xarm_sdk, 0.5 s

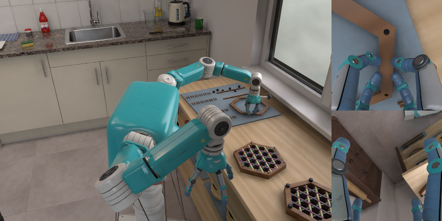R 303 -445 345, 0 0 -100, 83 56 0, 126, tips 0 -73 123, 72 0 123, 0 72 123, -72 0 123. L 540 511 29, 0 0 -100, 71 -70 0, 23, tips 0 17 121, 20 0 122, 0 -20 122, -19 0 122. Base. Camera 293 -1094 974, -14 85 -51, 99 15 -3
right.set_servo_cartesian([303.1, -444.9, 344.6, -179.8, -0.1, 124.3])
right.set_gripper_position(850)
right.move_thumb(0.0, -72.6, 123.2)
right.move_index(72.4, 0.0, 123.3)
right.move_middle(0.0, 72.4, 123.3)
right.move_ring(-72.4, 0.0, 123.3)
left.set_servo_cartesian([539.6, 511.0, 29.1, 179.8, 0.0, 45.5])
left.set_gripper_position(157)
left.move_thumb(0.0, 17.1, 120.5)
left.move_index(19.5, 0.0, 122.2)
left.move_middle(0.0, -19.6, 122.0)
left.move_ring(-19.3, 0.0, 121.9)
base.move(0.0, 0.0, 0.0)

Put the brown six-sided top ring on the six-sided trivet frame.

right.set_servo_cartesian([302.6, -445.3, 344.7, -179.9, -0.1, 124.3])
right.move_thumb(0.0, -72.5, 123.2)
right.move_middle(0.0, 72.3, 123.3)
left.set_servo_cartesian([529.2, 463.9, 79.3, 179.8, 0.1, 37.5])
left.set_gripper_position(56)
left.move_thumb(0.0, -0.5, 110.3)
left.move_index(-8.8, 0.0, 104.4)
left.move_middle(0.0, 7.8, 104.4)
left.move_ring(8.7, 0.0, 104.2)
base.move(0.0, 0.1, 0.0)
